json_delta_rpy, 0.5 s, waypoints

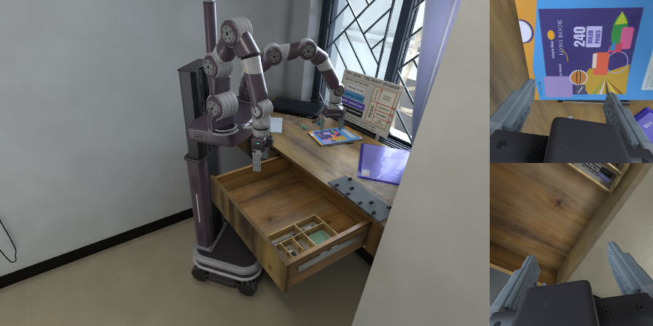R 257 -277 1065, 1 0 -100, 0 -100 0, 94. L 483 346 965, -1 0 -100, 91 41 -1, 94. Base. Camera 534 -1246 1696, -28 80 -54, 94 33 -1

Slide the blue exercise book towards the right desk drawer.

{"right": {"position": {"x": -0.1, "y": 1.0, "z": 0.3}, "rotation": {"roll": 0.0, "pitch": -0.1, "yaw": 0.0}}, "left": {"position": {"x": 41.3, "y": 25.1, "z": 0.5}}}
